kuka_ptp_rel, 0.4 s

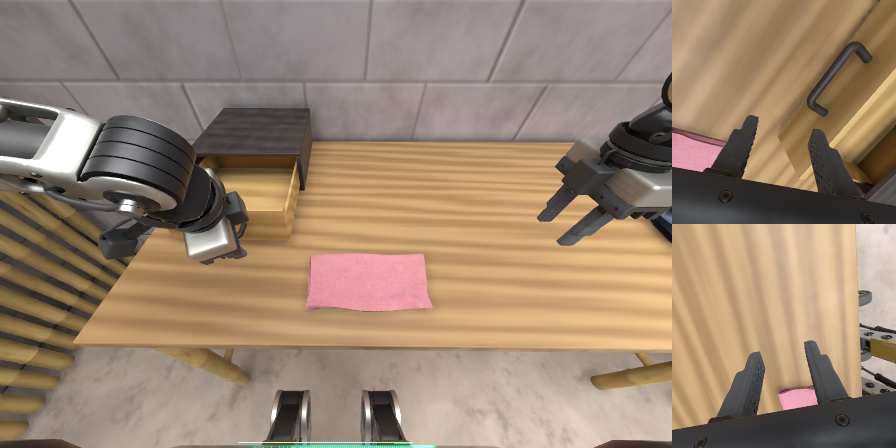R joints 119 80 -110 117 -81 96 -54, 355 -355 966, -1 0 -100, -100 -1 1, 40. L joints 112 50 -111 140 -106 81 23, 357 173 935, 37 7 -92, 85 37 37, 50. Torso joints 363. Base. Head 0 48. Camera 119 0 1234, 67 0 -74, 0 -100 0

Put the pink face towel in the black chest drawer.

L: PTP_REL {A1 -1.50, A2 -13.40, A3 3.70, A4 -6.20, A5 7.93, A6 1.95, A7 19.87}
L: GRIP(56.6)
